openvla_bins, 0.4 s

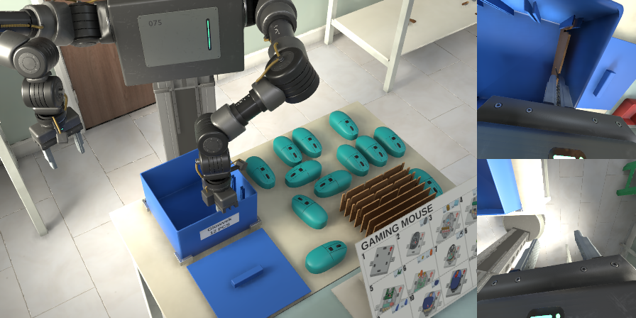R -433 -8 1350, 2 68 73, -74 50 -45, 68. L -41 157 1455, 8 75 65, 51 53 -68, 3. Base. Camera 2078, -2 -68 -73

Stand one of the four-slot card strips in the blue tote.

128 128 128 128 128 128 157 128 128 129 128 128 128 31 128 128 128
